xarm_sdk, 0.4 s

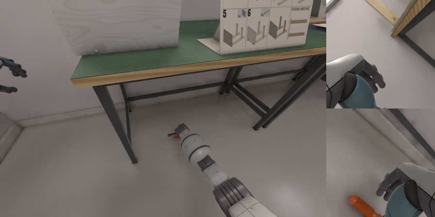R 910 -132 63, 0 -21 -98, 100 5 -1, 50, tips 21 23 153, 34 93 155, 9 93 155. L 722 613 714, 50 29 -82, -86 5 -51, 46, tips 21 -25 153, 34 -91 155, 9 -91 155. Base. Head 2 46. Camera 339 3 974, 70 3 -72, 4 -100 0
right.set_servo_cartesian([910.1, -131.7, 62.7, -179.3, 12.0, 93.1])
right.set_gripper_position(355)
right.move_thumb(21.3, 22.9, 153.5)
right.move_index(33.6, 93.0, 154.5)
right.move_middle(9.0, 93.2, 154.5)
left.set_servo_cartesian([722.1, 612.9, 714.4, -148.1, 15.6, -83.5])
left.set_gripper_position(325)
left.move_thumb(20.7, -25.4, 152.9)
left.move_index(34.1, -91.3, 154.7)
left.move_middle(8.8, -91.4, 154.7)
base.move(0.0, 0.0, 0.0)
head.move(2.1, 45.9)

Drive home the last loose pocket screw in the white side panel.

right.set_servo_cartesian([905.5, -129.1, 51.2, -179.3, 12.0, 93.1])
right.set_gripper_position(317)
right.move_thumb(21.3, 26.9, 153.5)
right.move_index(33.6, 90.5, 154.5)
right.move_middle(9.0, 90.7, 154.5)
left.set_servo_cartesian([722.2, 612.9, 714.4, -148.1, 15.6, -83.6])
left.set_gripper_position(327)
left.move_thumb(20.9, -25.1, 153.0)
left.move_middle(8.8, -91.5, 154.6)
